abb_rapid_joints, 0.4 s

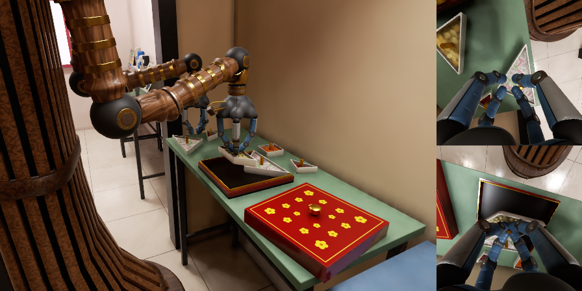R joints -21 2 -5 107 0 -109 -41, 493 -36 125, 1 -1 -100, 38 93 0, 6, tips 0 -14 178, 12 0 178, 0 12 178, -13 0 179. L joints -25 -16 27 118 7 -103 38, 424 295 93, 0 0 -100, -80 -60 0, 23, tips 0 21 179, 21 0 179, 0 -21 179, -21 0 178. Torso joints 582. Camera 164 -877 476, 28 89 -36, 95 -30 0
T_ROB_R: MoveAbsJ [-21.3,1.6,-5.5,107.4,-0.3,-108.7,-41.2], vmax, fine, tool0;
T_ROB_R: g_MoveTo 5.8;
T_ROB_R: Set_thumb [0.0,-13.5,178.1];
T_ROB_R: Set_index [12.2,0.0,178.3];
T_ROB_R: Set_middle [0.2,11.9,178.5];
T_ROB_R: Set_ring [-13.2,0.1,178.8];
T_ROB_L: MoveAbsJ [-25.1,-15.8,26.9,118.0,7.3,-103.3,37.5], vmax, fine, tool0;
T_ROB_L: g_MoveTo 22.9;
T_ROB_L: Set_thumb [0.0,21.1,178.7];
T_ROB_L: Set_index [20.8,-0.1,178.6];
T_ROB_L: Set_middle [0.0,-21.4,178.7];
T_ROB_L: Set_ring [-20.9,-0.2,178.3];
Set_torso [581.6];

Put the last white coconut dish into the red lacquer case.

T_ROB_R: MoveAbsJ [-25.1,-1.6,-9.3,106.6,-0.4,-105.2,-34.2], vmax, fine, tool0;
T_ROB_R: g_MoveTo 0.0;
T_ROB_R: Set_thumb [0.0,9.2,163.2];
T_ROB_R: Set_index [-21.6,-0.1,153.4];
T_ROB_R: Set_middle [0.1,-22.0,152.6];
T_ROB_R: Set_ring [21.6,-0.9,152.9];
T_ROB_L: MoveAbsJ [-22.5,-19.4,29.7,118.5,9.7,-101.0,32.8], vmax, fine, tool0;
T_ROB_L: g_MoveTo 22.5;
T_ROB_L: Set_thumb [0.0,21.0,178.6];
T_ROB_L: Set_index [21.1,0.0,177.8];
T_ROB_L: Set_middle [0.0,-21.1,178.6];
T_ROB_L: Set_ring [-20.8,-0.2,178.3];
